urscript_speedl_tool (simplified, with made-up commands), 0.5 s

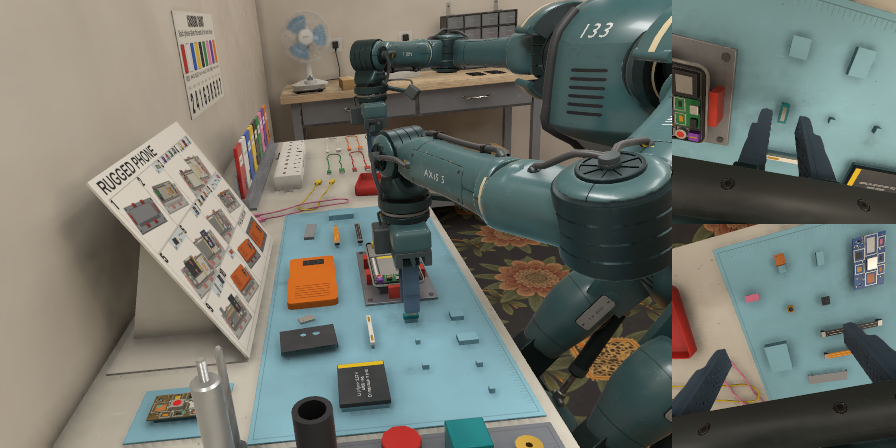R 59 275 1106, 0 100 0, 3 0 -100, 110. L 69 369 664, 0 100 0, 3 0 -100, 24. Base. Camera 408, -3 35 94, 100 9 0

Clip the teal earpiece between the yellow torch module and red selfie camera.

right: speedl(in_tool([0.000, 0.000, 0.000, 0.00, 0.00, 0.00]), a=5)
right: rq_move(0)
left: speedl(in_tool([0.000, 0.000, 0.035, 0.00, 0.00, 0.02]), a=5)
left: rq_move(199)
set_base([0.000, 0.000, 0.000])
